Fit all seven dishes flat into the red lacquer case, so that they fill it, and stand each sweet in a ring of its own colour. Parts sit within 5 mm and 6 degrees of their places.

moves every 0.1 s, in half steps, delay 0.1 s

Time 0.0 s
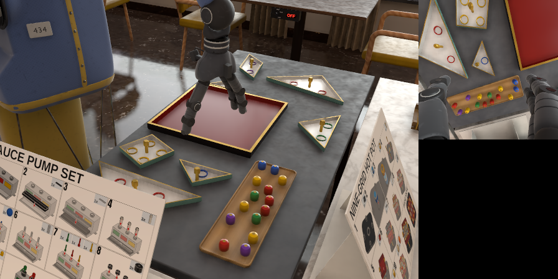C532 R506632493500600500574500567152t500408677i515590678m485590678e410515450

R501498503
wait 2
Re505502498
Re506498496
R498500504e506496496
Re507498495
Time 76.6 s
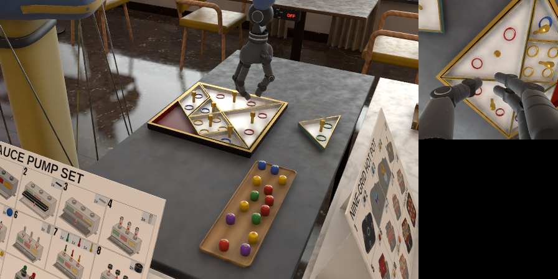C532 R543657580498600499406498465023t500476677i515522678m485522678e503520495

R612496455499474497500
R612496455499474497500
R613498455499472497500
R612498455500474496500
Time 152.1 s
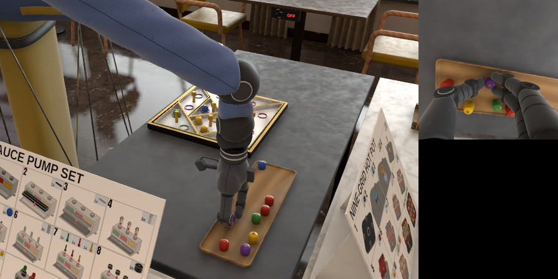C532 R517674446502600505531495595012t500481677i515515678m485517678e424528438

R497458501
R496438507
R494424535500496500500t500507498i500496499
R491422567502490501500t500508497i500495498m500494498e487478496
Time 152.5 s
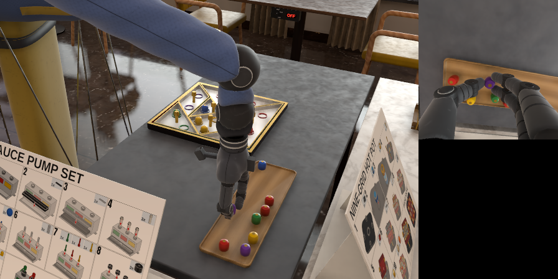C532 R516665447502600505531495595012t500481677i515515678m485517678e420526437

R485448598502486501500m500493498e498486499
R485476622503484499500i500494498e508496502
R481496633504482500500e524504505
R481498633504482500500
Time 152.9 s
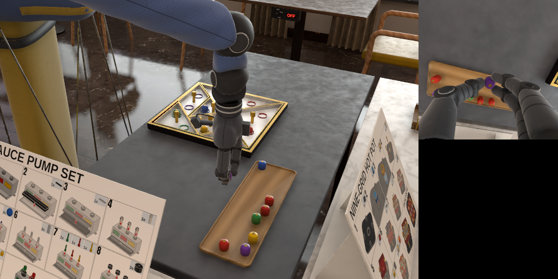C532 R514656468502600506521494598012t500482676i515515678m485517678e417523436

R481498633504482500500
R479498633504482500500
R480498635506482501500e547508514
R482496632506482501500e556506518
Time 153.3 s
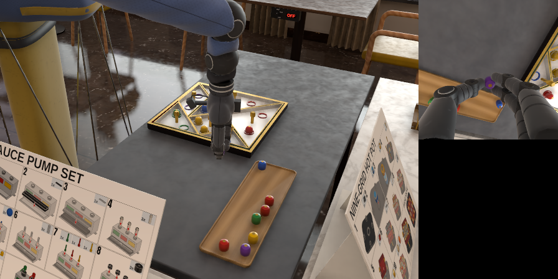C532 R510656495502600508508491599012t500482676i515515678m485517678e424524437

R481496633504482500500e561506521
R479498633504482500500e565512526
R481498633504484500500e567512526
R481498633504484500500e574512532
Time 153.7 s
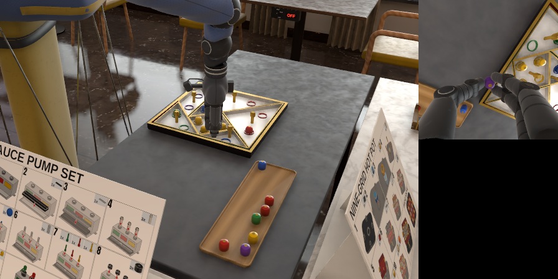C532 R506656523500599511495489599012t500482676i515515678m485517678e437525442

R479498633506482501500e577514538
R480496631506482501500e581514544
R483496630504482500500
R482496632504482500500
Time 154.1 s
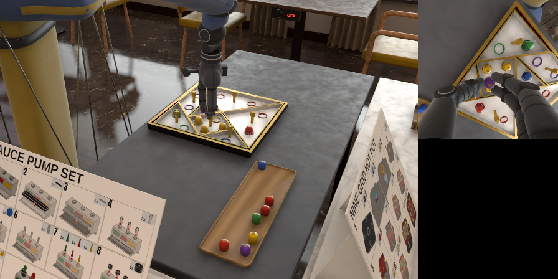C532 R503656550498599514483486597012t500482676i515515678m485517678e455528451

R481498633504482502500
R479498633504484502500e592522572
R482496632504484500500e589518577
R480496631504482500500e586518583
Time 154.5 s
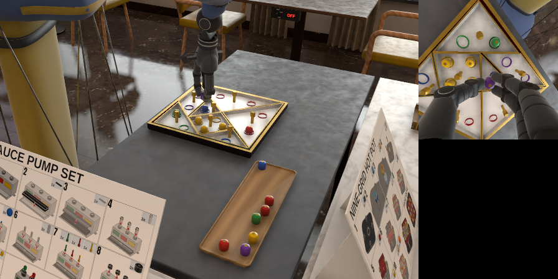C532 R499656578496599515471484594012t500482676i515515678m485517678e476533466

R479500628504484502500e583526590
R481504624504486502500e576528591
R484518601504490502500e556532577
R489530573e535534555
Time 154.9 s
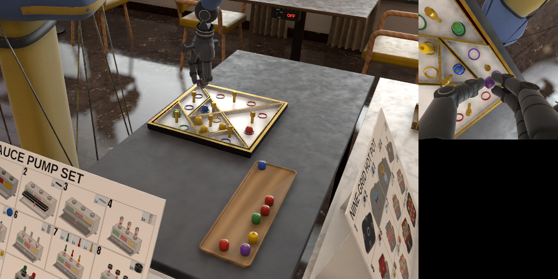C532 R495658604493598517460482590012t500482676i515515678m485517678e495537486

R493534537e512534526
R496528512501500498500e498524504
R498516499e494510495
R498506499e494506495
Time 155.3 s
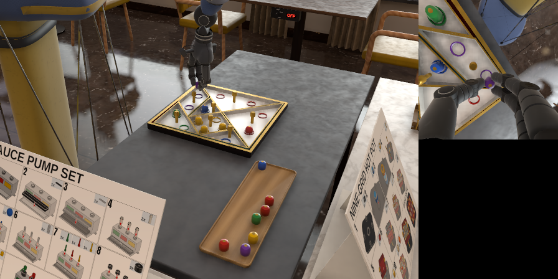C532 R495664611493598517459481589012t500482676i515515678m485517678e500543495

R499502502
hold
hold
R499498502
hold
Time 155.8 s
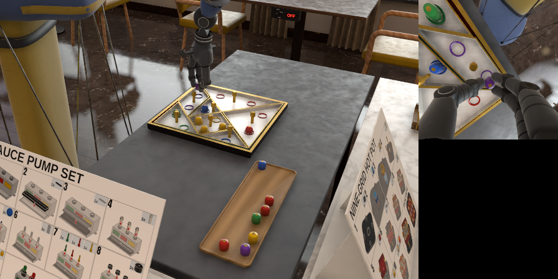C532 R495665611493598518459481589012t500482676i515515678m485517678e500544495

hold
hold
hold
R497500501
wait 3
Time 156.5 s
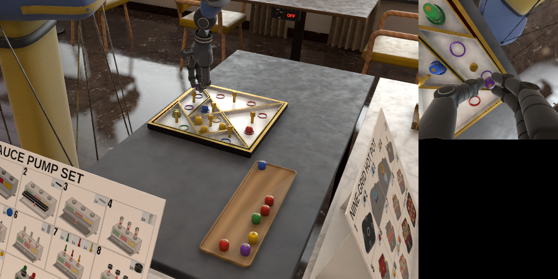C532 R495666611493598518459481589012t500482676i515515678m485517678e500545495

R496504503
R497510501
R497516501
R497520501
R496520503
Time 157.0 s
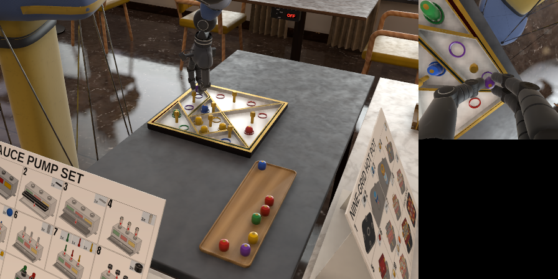C532 R494668610493598518459481589012t500482676i515515678m485517678e499546495

R497518501
R497512501
R499506502t500506498i500496499m500494498
R499500502t500502499i500499499m500498499
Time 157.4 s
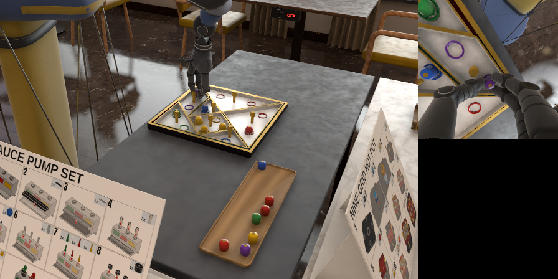C532 R494672610493598518459481589012t500482676i515515678m485517678e499549495

Rt500499500i500501500m500501500
Rt500498500i500502500m500502500
Rt500496500i500503500m500503500
Rt500496500i500503500m500503500
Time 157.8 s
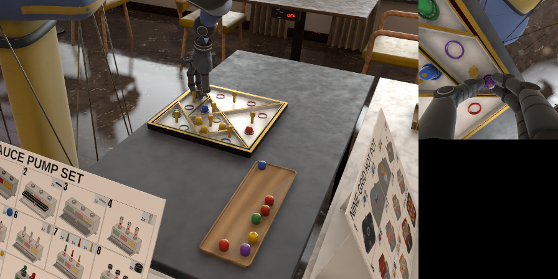C532 R494672611493598518459481589015t500481676i515517678m485519678e499549495

Ri500503500
Rt500497501m500501500
hold
Rt500497501
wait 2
R499492502
